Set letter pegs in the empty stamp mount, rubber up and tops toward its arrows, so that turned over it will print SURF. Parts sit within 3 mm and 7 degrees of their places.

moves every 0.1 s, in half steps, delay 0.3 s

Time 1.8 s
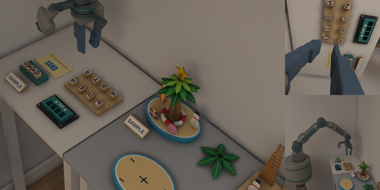C545 R475747529500600499423499436028e422626473

R501542499501498499500
hold
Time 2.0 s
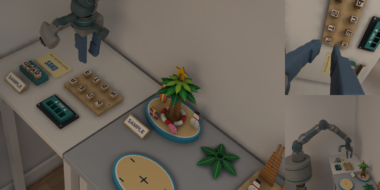C545 R475756530499600499428499431028e424629475

hold
R499496499
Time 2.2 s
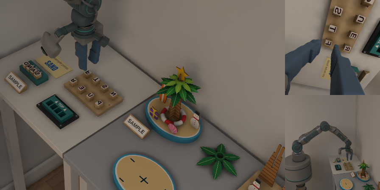C545 R476764531500600500429500430028e426635478

hold
hold
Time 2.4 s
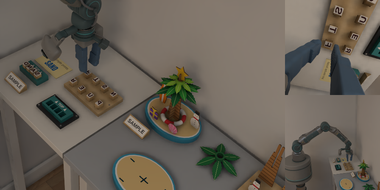C545 R476764531500600500429500429028e426635478

hold
R499496499
hold
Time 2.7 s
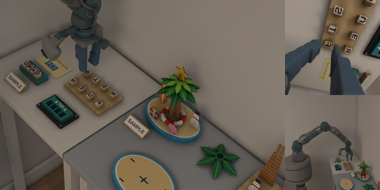C545 R476764531500600500429500430028e426636478

R497496497
hold
R499496499
R501498499
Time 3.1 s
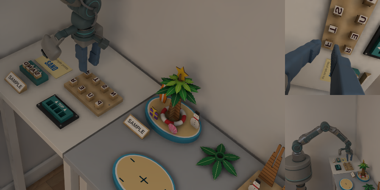C545 R476764531500600500429500430028e426635478

R503508497500502500500
R504518496
